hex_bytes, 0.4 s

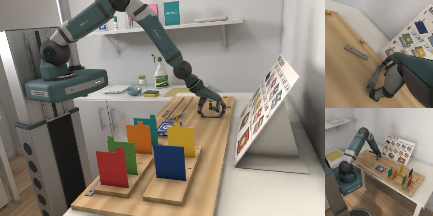R 177 390 1032, -1 100 6, 99 2 -14, 42, tips 15 9 118, 15 88 118, 6 44 64. Base. Camera 414, -3 31 95, 100 9 0

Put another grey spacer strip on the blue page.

7A17096BA7EB80D82CB6F80080080080080080080080D7ED800800800
